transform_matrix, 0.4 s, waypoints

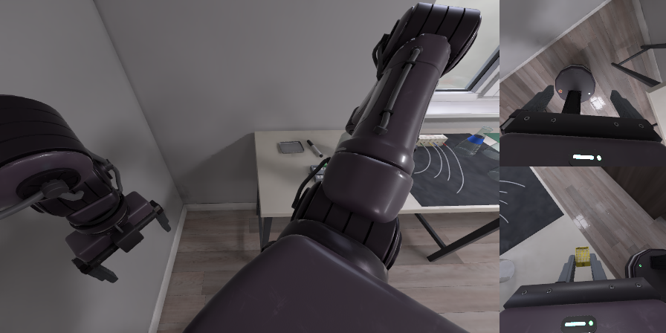R -55 -708 959, -55 -7 -83, -11 99 0, 27. L 369 -62 1087, 0 0 -100, 0 -100 0, 110. Base. Camera 100 -69 1467, 41 -59 -70, -82 -58 0
right matrix: -0.826 -0.114 -0.552 -0.055 -0.092 0.993 -0.067 -0.708 0.556 -0.005 -0.831 0.959; gripper: 0.027
left matrix: 1.000 0.004 0.001 0.369 0.004 -1.000 0.000 -0.062 0.001 0.000 -1.000 1.087; gripper: 0.110
base: 0.000 0.000 0.000

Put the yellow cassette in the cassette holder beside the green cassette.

right matrix: -0.825 -0.114 -0.553 -0.054 -0.093 0.993 -0.066 -0.709 0.557 -0.003 -0.831 0.958; gripper: 0.019
left matrix: 1.000 0.004 0.000 0.369 0.004 -1.000 0.003 -0.063 0.000 -0.003 -1.000 1.086
base: 0.001 0.031 -0.090
